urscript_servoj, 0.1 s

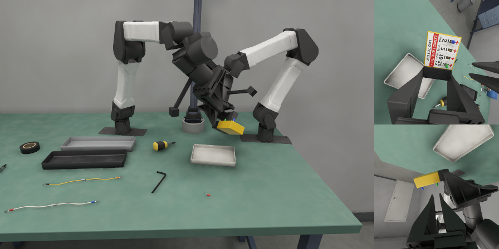R joints 51 21 69 66 48 -76, 279 96 204, -32 67 -67, -74 -62 -27, 14. L joints 74 -25 138 41 125 -82, 252 110 135, 65 -20 -73, 34 -78 52, 55. Camera 951 73 450, -91 -10 -41, -11 99 0
servoj([0.8823, 0.3589, 1.1977, 1.1454, 0.8361, -1.3286]) # right
rq_move(206) # right
servoj([1.2953, -0.4438, 2.4023, 0.7152, 2.1819, -1.4304]) # left
rq_move(69) # left

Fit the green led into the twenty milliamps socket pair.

servoj([0.8386, 0.3478, 1.2118, 1.1454, 0.8380, -1.3047]) # right
rq_move(207) # right
servoj([1.2822, -0.3579, 2.3315, 0.7684, 2.1382, -1.3538]) # left
rq_move(103) # left
